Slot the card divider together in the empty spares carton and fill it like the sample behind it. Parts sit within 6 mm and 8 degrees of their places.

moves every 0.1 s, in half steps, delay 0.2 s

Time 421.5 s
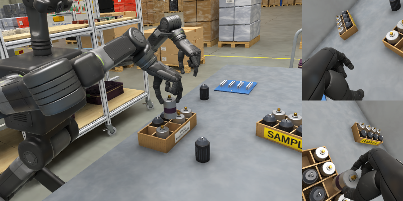C521 R508576445500600500600500502022t516521624i515572625m507545562r490543555l478542550e447536374 L532573512500600500433500574033t515486624i515421625m507457574r490460566l479461560e478564585

R498536499
R498542499
R498544499
R498544499
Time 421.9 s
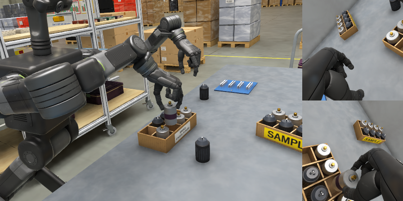C521 R508582445500600500600500502022t516521624i515572625m507545562r490543555l478542550e447538373 L532573512500600500433500574033t515486624i515421625m507457574r490460566l479461560e478564585

R496540499t500520495
R498530499
R498520499
R498508499
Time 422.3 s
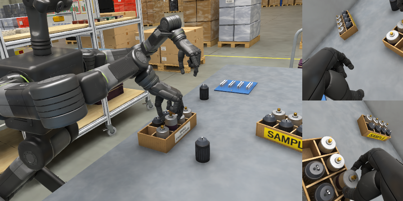C521 R508594445500600500600500502022t515521624i515572625m507545562r490543555l478542550e448544373 L532573512500600500433500574033t515486624i515421625m507457574r490460566l479461560e478564585

hold
hold
hold
hold
